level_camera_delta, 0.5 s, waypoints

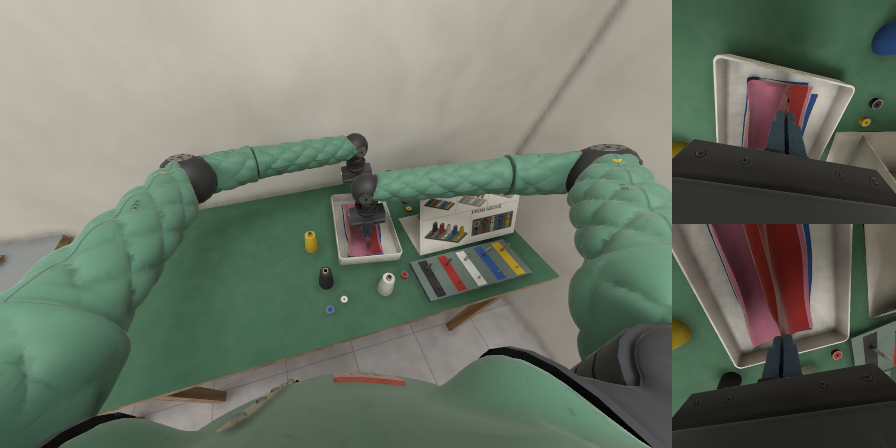R 108 637 482, 11 99 1, 99 -11 10, 2. L 87 637 695, 11 99 1, 99 -11 10, 2. Base. Head -8 50. Camera 745, 0 77 64, 100 0 0

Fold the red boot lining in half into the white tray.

R464532496501500490502 L464532496501500490502 B500500500
